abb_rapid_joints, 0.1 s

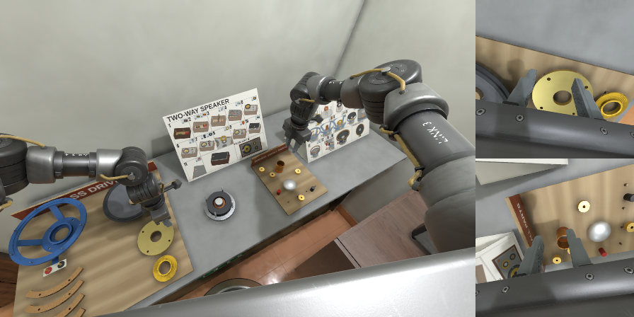R joints 87 22 -125 56 -58 16 18, 638 -321 132, 0 -1 -100, -93 -37 0, 36. L joints 77 28 -115 104 -62 -19 95, 433 205 72, 0 0 -100, -93 -36 0, 55. Torso joints 875. Base. Camera 124 -11 763, 61 -9 -79, -15 -99 0
T_ROB_R: MoveAbsJ [87.0,21.9,-124.7,55.7,-57.8,16.4,18.0], vmax, fine, tool0;
T_ROB_R: g_MoveTo 35.6;
T_ROB_L: MoveAbsJ [76.8,27.7,-115.2,104.0,-61.8,-18.8,95.2], vmax, fine, tool0;
T_ROB_L: g_MoveTo 55.3;
Set_torso [874.8];
Set_base [0.0,0.0,0.0];

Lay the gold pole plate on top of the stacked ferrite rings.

T_ROB_R: MoveAbsJ [87.1,22.0,-124.6,55.7,-57.9,16.4,18.0], vmax, fine, tool0;
T_ROB_L: MoveAbsJ [76.9,34.0,-117.7,106.3,-58.5,-20.1,89.5], vmax, fine, tool0;
